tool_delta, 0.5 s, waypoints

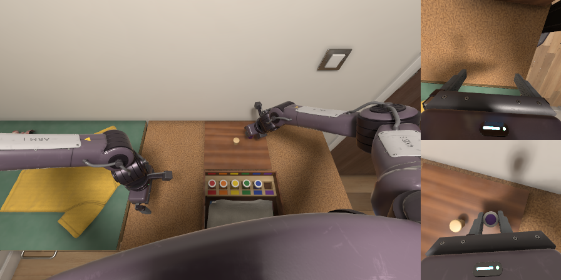R 196 755 531, -15 91 39, 94 0 35, 31. L -209 662 204, 0 100 0, 0 0 -100, 110. Base. Camera 799, 0 84 54, 100 0 0

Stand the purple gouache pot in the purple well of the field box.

R514498457500501500497 L500500500 B500500500
